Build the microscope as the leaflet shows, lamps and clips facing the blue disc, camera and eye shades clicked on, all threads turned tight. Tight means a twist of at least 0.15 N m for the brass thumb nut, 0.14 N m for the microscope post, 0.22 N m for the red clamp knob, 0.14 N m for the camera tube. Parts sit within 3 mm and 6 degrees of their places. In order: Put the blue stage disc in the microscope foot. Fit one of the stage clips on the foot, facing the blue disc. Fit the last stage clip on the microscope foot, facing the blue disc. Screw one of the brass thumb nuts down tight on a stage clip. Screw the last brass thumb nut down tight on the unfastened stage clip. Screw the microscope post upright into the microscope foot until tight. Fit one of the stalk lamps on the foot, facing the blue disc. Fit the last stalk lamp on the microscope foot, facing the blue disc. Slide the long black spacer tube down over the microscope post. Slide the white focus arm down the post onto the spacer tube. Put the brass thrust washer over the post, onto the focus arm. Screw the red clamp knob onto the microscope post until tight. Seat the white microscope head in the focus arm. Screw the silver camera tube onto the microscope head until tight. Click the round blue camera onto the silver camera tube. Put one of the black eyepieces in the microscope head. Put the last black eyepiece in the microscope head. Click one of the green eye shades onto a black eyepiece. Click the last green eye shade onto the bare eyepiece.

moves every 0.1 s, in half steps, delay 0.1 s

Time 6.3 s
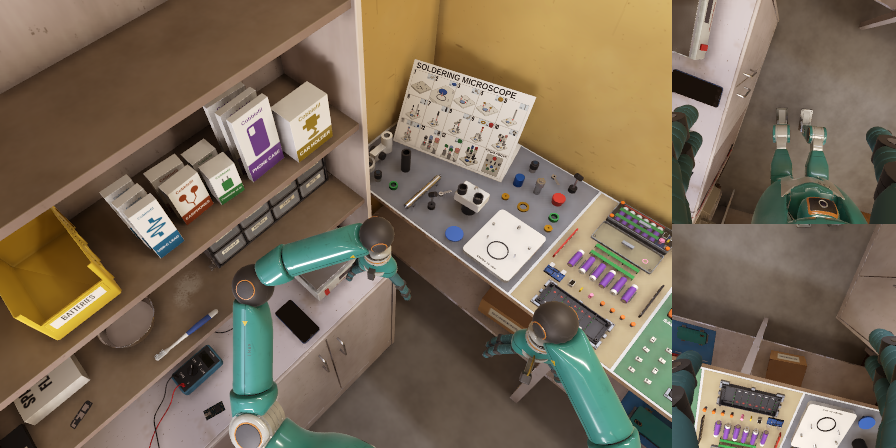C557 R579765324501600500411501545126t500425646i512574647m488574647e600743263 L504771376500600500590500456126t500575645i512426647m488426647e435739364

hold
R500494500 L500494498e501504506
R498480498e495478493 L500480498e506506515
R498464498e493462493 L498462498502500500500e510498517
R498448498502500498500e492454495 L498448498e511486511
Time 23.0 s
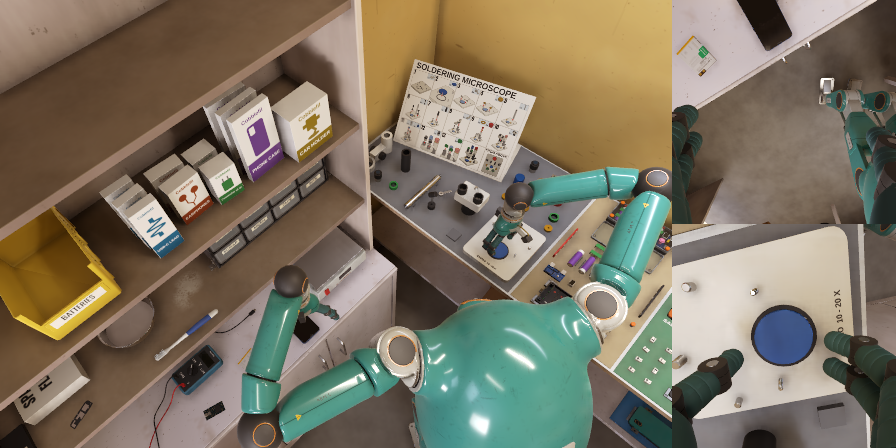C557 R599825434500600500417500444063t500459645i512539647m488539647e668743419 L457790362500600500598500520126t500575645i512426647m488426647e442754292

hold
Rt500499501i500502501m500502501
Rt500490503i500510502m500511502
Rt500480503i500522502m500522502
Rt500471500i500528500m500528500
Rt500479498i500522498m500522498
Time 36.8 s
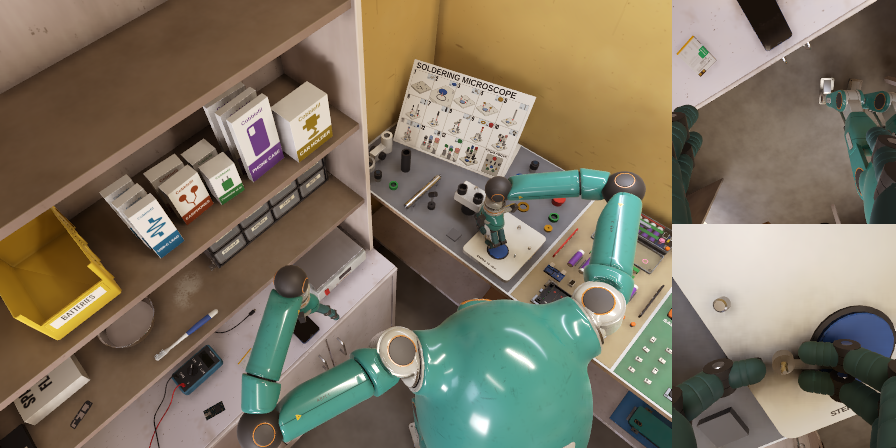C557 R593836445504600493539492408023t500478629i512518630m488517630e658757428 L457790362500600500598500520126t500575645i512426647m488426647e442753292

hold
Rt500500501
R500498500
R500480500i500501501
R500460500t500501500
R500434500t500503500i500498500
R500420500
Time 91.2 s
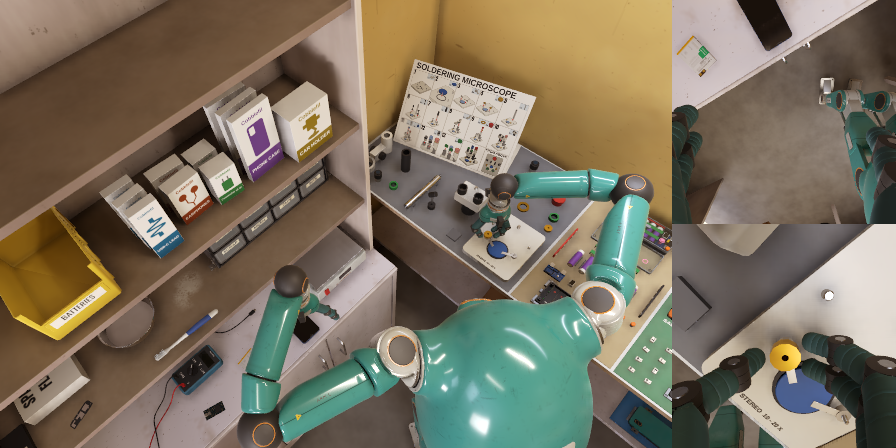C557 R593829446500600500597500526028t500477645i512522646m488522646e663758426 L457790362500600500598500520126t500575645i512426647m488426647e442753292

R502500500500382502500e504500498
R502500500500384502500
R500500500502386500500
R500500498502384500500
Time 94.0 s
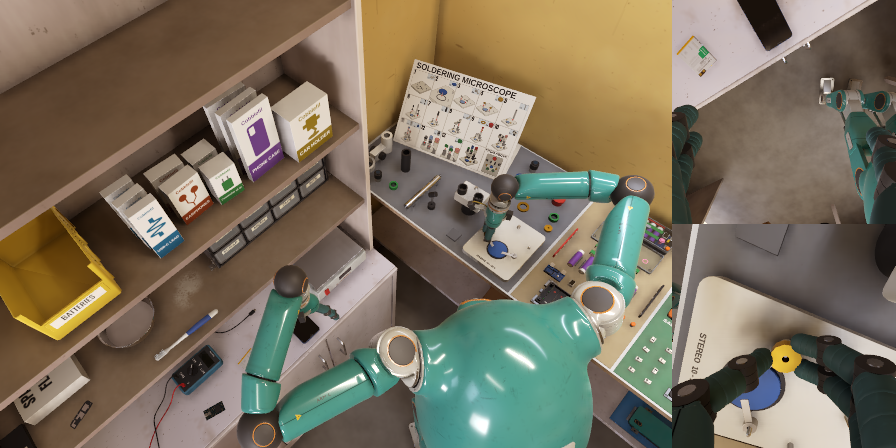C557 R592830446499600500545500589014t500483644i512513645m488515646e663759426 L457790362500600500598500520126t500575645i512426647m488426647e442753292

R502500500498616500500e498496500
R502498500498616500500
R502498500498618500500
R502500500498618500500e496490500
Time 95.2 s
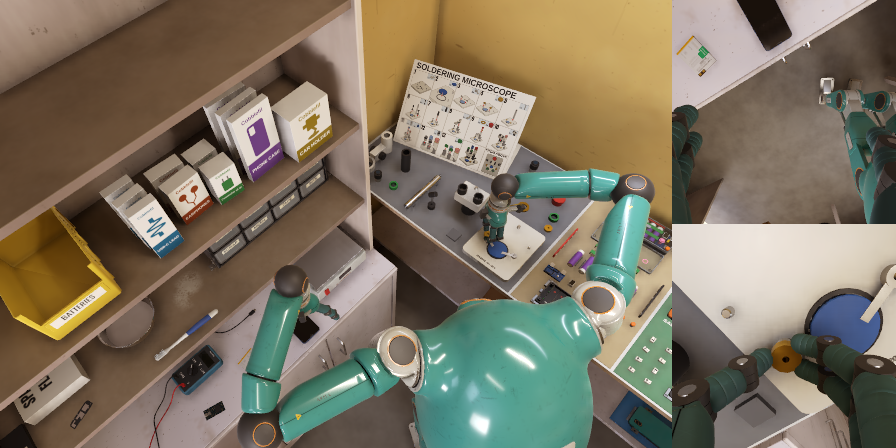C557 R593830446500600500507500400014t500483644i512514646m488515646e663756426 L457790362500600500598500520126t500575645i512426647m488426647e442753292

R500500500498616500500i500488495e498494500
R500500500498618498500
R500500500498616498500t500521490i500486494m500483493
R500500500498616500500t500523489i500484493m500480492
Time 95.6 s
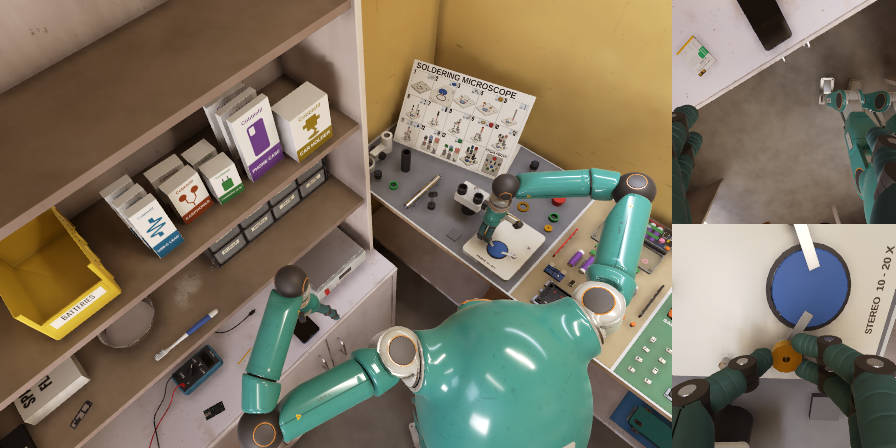C557 R593830446500600500428500431014t500483644i512514646m488515646e663755425 L457790362500600500598500520126t500575645i512426647m488426647e442754292

R500500500500608500500t500520490i500486494m500483493e500490498
R500500502500568500500t500523489i500484493m500481492
R500500502500524500500t500525487i500482492m500478490
hold
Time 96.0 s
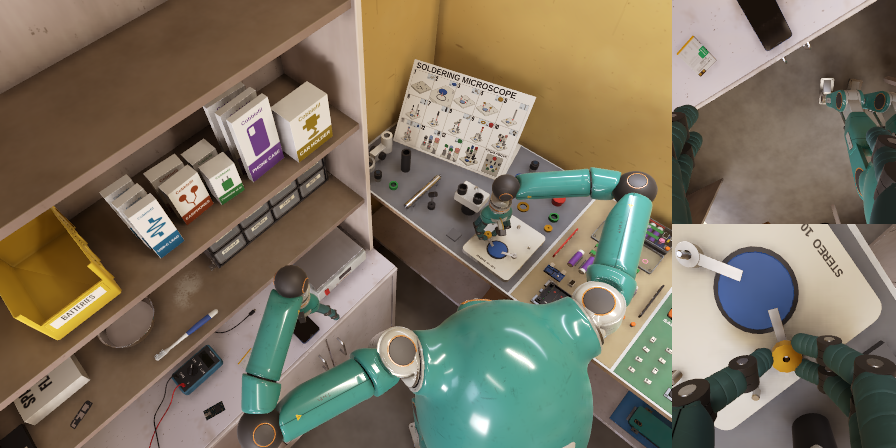C557 R593830446499600500400499495014t500484644i512514646m488515646e663754425 L457790362500600500598500520126t500575645i512426647m488426647e442754292

R500498502500500500500
Rt500519491i500486494m500483493
R500500502500498500500t500507497i500495498m500494498
R500500502500496500500t500499500i500501500m500501500
R500500502500492500500t500498500i500502500m500502500
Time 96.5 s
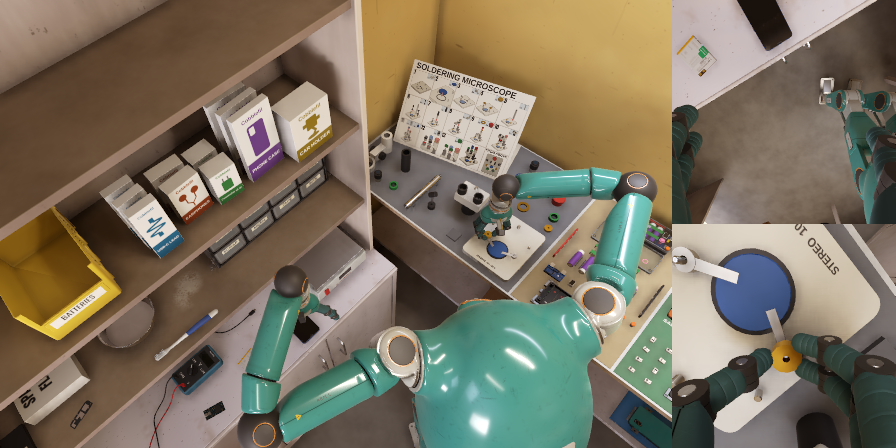C557 R593830446499600500400499496015t500483644i512514646m488516646e663754425 L457790362500600500598500520126t500575645i512426647m488426647e442754292

R500500502500486500500t500497500i500503500m500503500
R500500502500476500500t500497500i500503500m500503500
R500500500500462500500i500503500m500503500
R500500500502430500500t500500499
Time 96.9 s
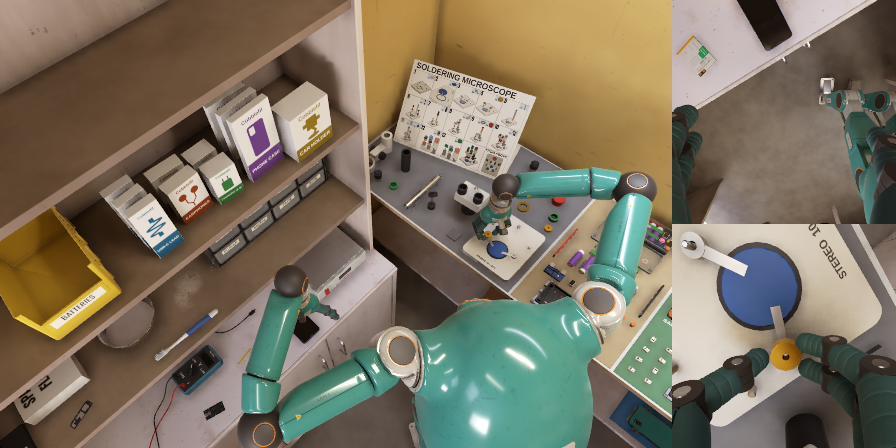C557 R593830446499600500402499482022t500479645i512518646m488519647e663754425 L457790362500600500598500520126t500575645i512426647m488426647e442753292

R500500500502400500500t500501500i500503500m500502500
R500500500502388500500t500499501e496500502
R498500500502384500500t500498501i500502500
R498500500502384500500m500501500
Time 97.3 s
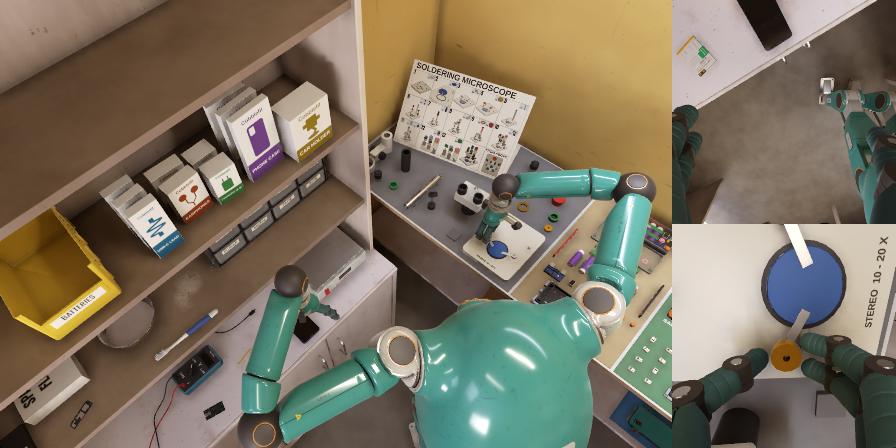C557 R593830446500600500438500421025t500479645i512521646m488521647e663755425 L457790362500600500598500520126t500575645i512426647m488426647e442754292

R500500500502384500500i500501500
R500498500502384502500t500499500e500502500
R500500500502384502500
R498500500502384500500
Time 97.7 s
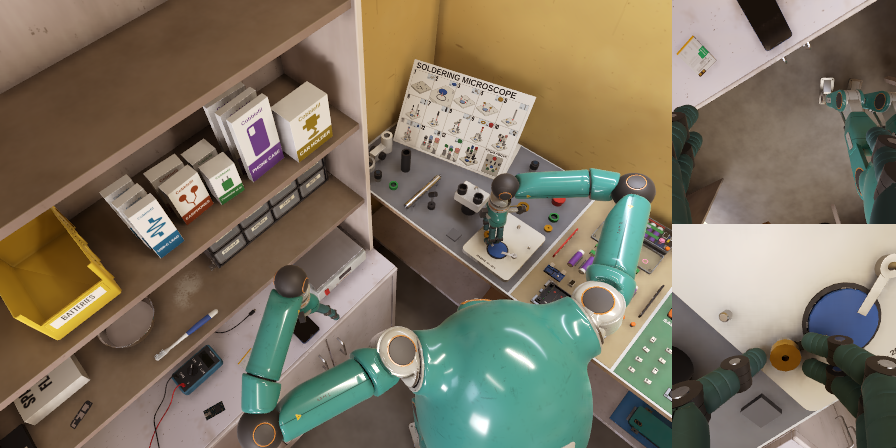C557 R593830446499600500520500402028t500477645i512522646m488522647e663756425 L457790362500600500598500520126t500575645i512426647m488426647e442754292

R498500500502384500500
R500500500502384500500e500500500
R500500500502382502500
R500498498502384502500
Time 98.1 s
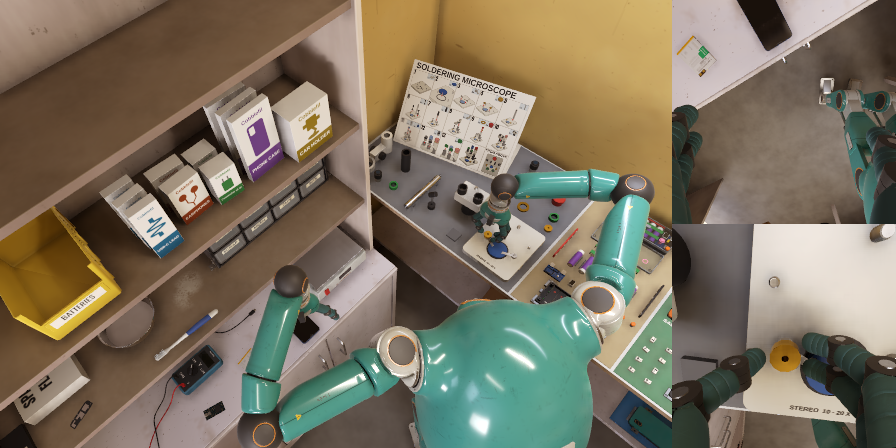C557 R593830446500600500588500452028t500477645i512522646m488522647e663757426 L457790362500600500598500520126t500575645i512426647m488426647e442754292

R500500498502384500500e500502500
R500500498502384500500
R500500500502384500500
R500502500502384502500e500502500
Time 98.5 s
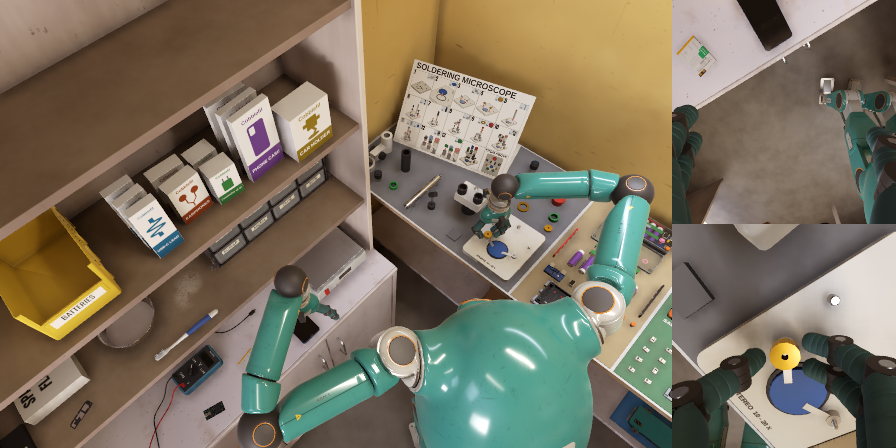C557 R593830446500600500593500537028t500477645i512522646m488522647e663758426 L457790362500600500598500520126t500575645i512426647m488426647e442753292

R500500500502384502500
R502498498502384500500
R502500498502384500500
R500500500502382502500e504500498
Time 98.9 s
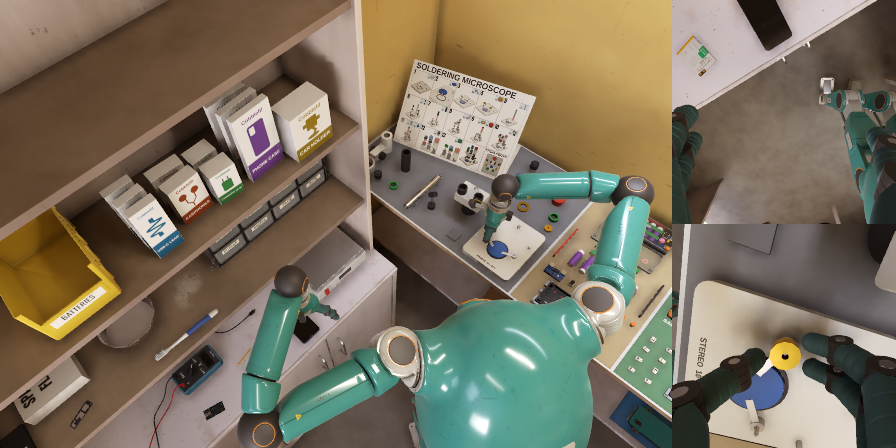C557 R593830445500600500532500595028t500477645i512522646m488522647e663759426 L457790362500600500598500520126t500575645i512426647m488426647e442753292

R502500500502384502500
R502500500502382500500
R500500502502382500500
R500500502502384500500e496500502
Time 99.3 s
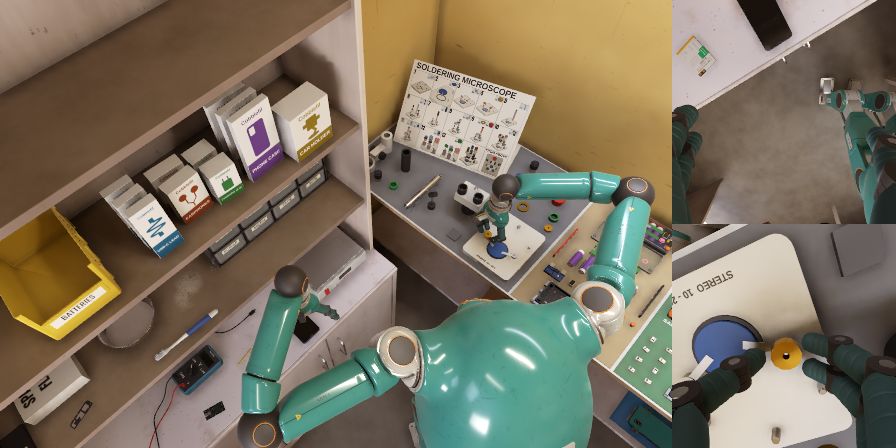C557 R593830445500600500448500585028t500477645i512522646m488522647e664759425 L457790362500600500598500520126t500575645i512426647m488426647e442754292

R500500500502392500500
R500500500502432500500
R500502500500476500500
hold
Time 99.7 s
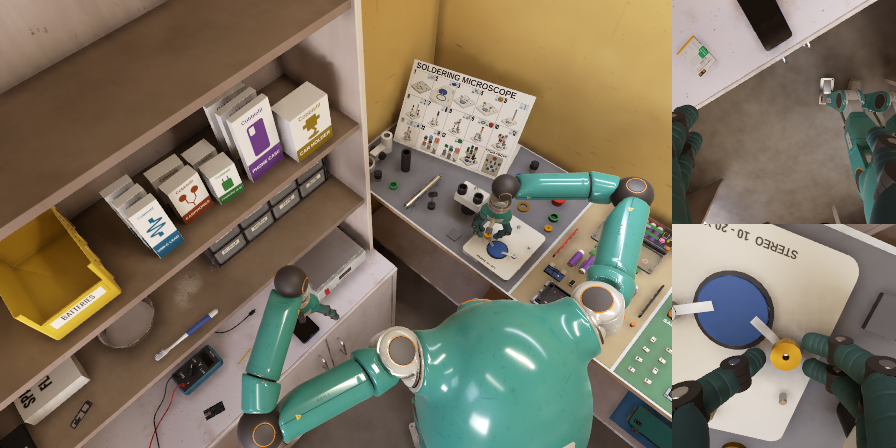C557 R593830446500600501408500539028t500477645i512522646m488522647e664760426 L457790362500600500598500520126t500575645i512426647m488426647e442753292

hold
Rt500503500i500496500m500496500
R500500500498504500500t500504500m500495500
R500502500498510500500t500504500i500496500m500495500
R500502500500514500500t500504500i500496500m500495500
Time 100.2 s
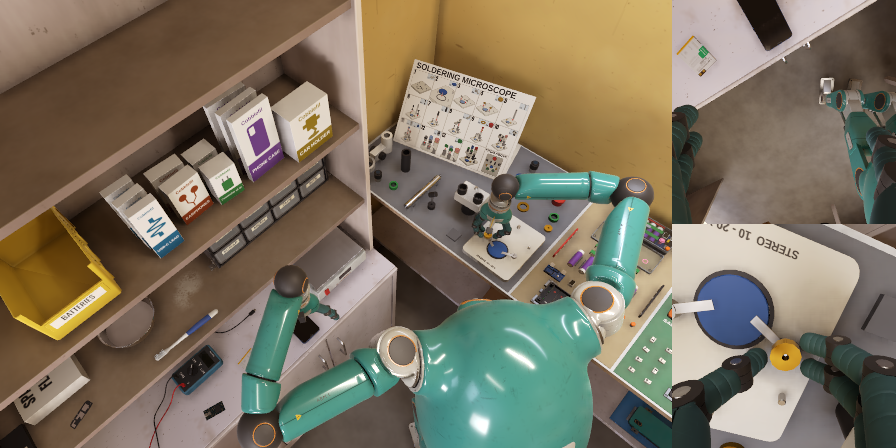C557 R593830446500600500408500540023t500479645i512520646m488519647e664760426 L457790362500600500598500520126t500575645i512426647m488426647e442753292

R500500500500522500500t500504500i500496500m500495500
R500500500500538500500t500499500i500496500m500495500
R500500500500570500500t500509497i500493498m500492497
R500500498498600500500t500520491i500486494m500485493e502494498
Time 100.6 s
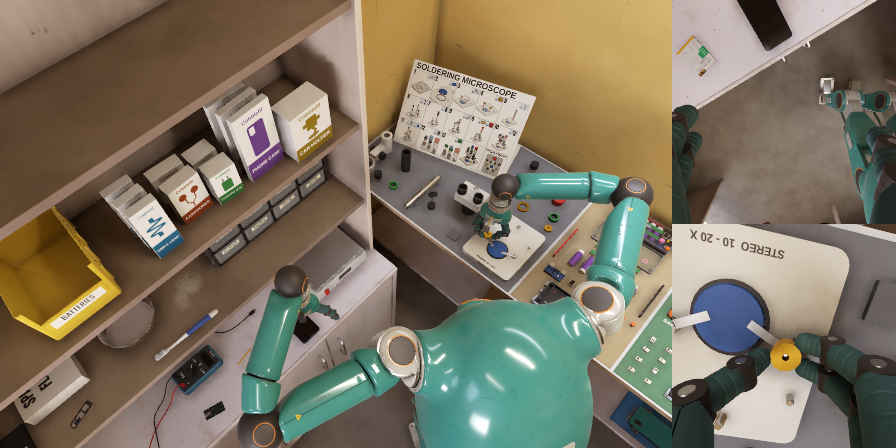C557 R593830446500600500417500556018t500481646i512516647m488516647e664760426 L457790362500600500598500520126t500575645i512426647m488426647e442753292

R500500498498612498500t500528485i500481491m500479490
R500500500498616498500t500526486
R500498500498618498500t500527486i500480491m500478490e498494500
R500498500498618500500
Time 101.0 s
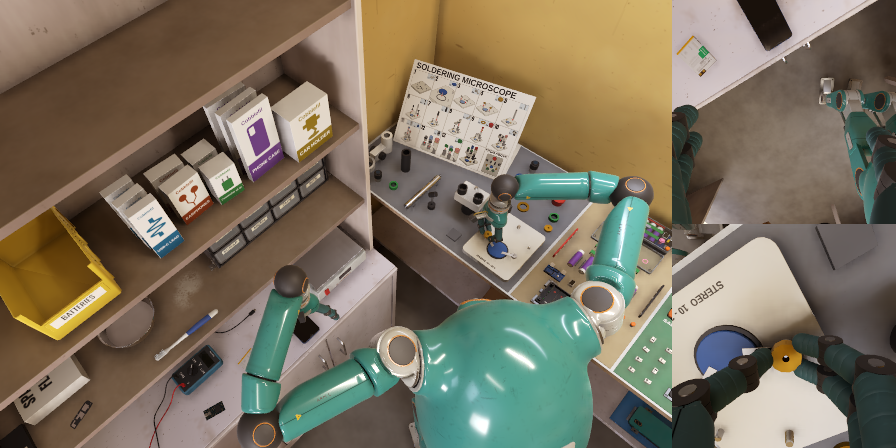C557 R593830445500600500481500598014t500484644i512514646m488515646e664760426 L457790362500600500598500520126t500575645i512426647m488426647e442753292

R500498500498616498500
R502498500498616498500e500494500
R502498500498618498500
R502498500498616500500
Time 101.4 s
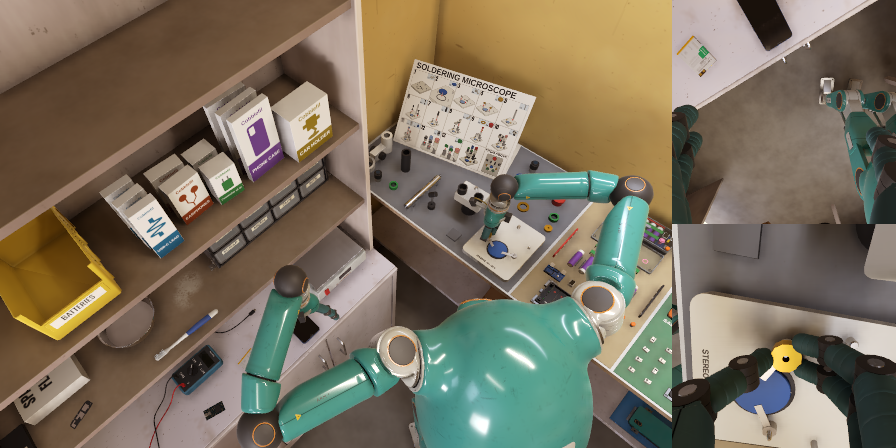C557 R593830446500600500563500578014t500484644i512514646m488514646e663759426 L457790362500600500598500520126t500575645i512426647m488426647e442753292

R502498500498618500500e502492498
R502498500498618500500
R502498500498616498500
R502498500498616498500
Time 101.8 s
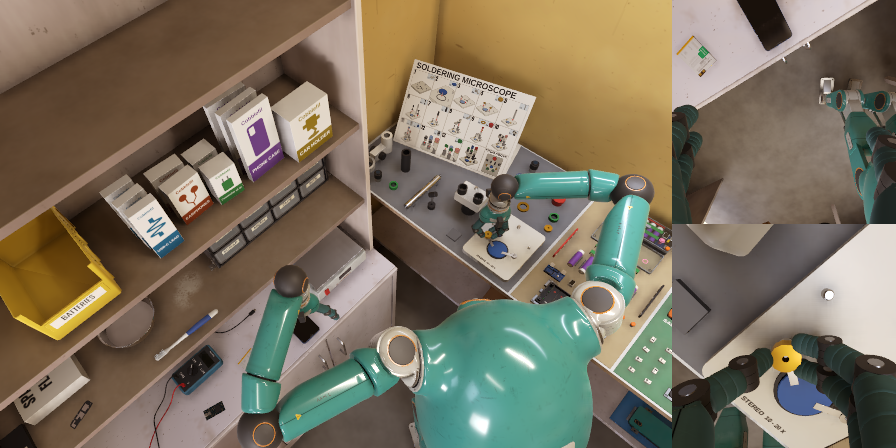C557 R592830446499600500600501502014t500484644i512514646m488514646e663758426 L457790362500600500598500520126t500575645i512426647m488426647e442754292

R502498500498616500500e496492500
R502498500498616500500
R502498500498618500500
R502498500498618498500
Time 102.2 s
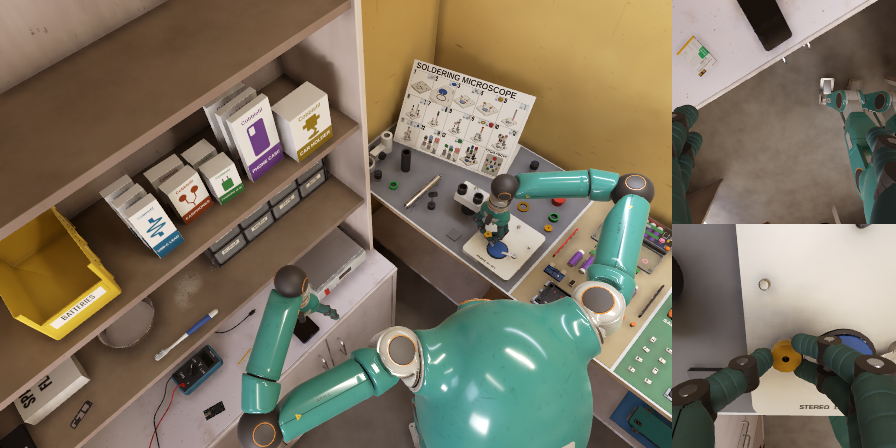C557 R593830446500600500566500425014t500484644i512514646m488515646e663757426 L457790362500600500598500520126t500575645i512426647m488426647e442753292

R502498498498616498500e498492500
R502498498498614500500
R500498500498616500500
R500498500498618500500
